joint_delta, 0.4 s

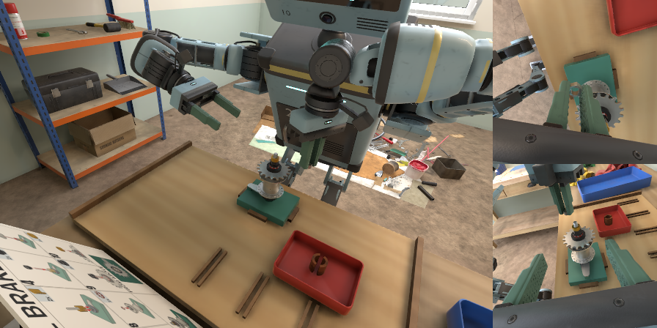R joints 130 69 -94 123 -27 43 -63, 415 -125 219, -2 94 -34, 100 3 1, 74. L joints 153 28 -102 117 -62 81 145, 392 83 171, -1 0 -100, 88 -48 -1, 14. Torso joints 360. Base. Camera 874 200 495, -70 -40 -59, -53 84 6

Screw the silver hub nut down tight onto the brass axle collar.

R500500500500500500501500 L526397530361556542519486 B500500500
